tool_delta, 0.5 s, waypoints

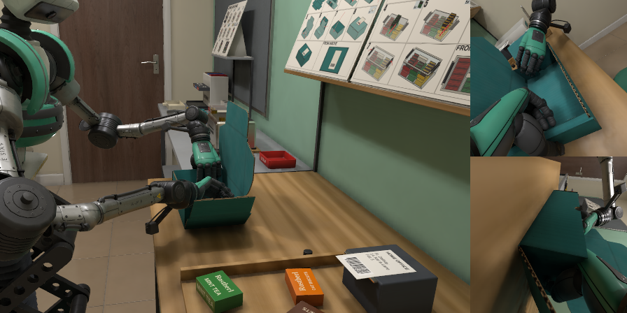R -13 426 957, 81 54 25, -23 -10 97, 0, tips 13 41 122, 20 53 125, 4 53 125, -13 54 121, -29 49 109. L -91 428 1131, -2 100 1, -37 -2 93, 26, tips 15 -3 124, 21 -43 117, 4 -44 116, -11 -44 113, -23 -47 103. Base. Camera 459, 1 28 96, 100 -3 0

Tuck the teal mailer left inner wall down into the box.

R505499505500498500500t506524489i500480490m500493496r500499500l501500500 L500498503500500500480t502480501i500500500m500500500r499499498l500500500 B500500500
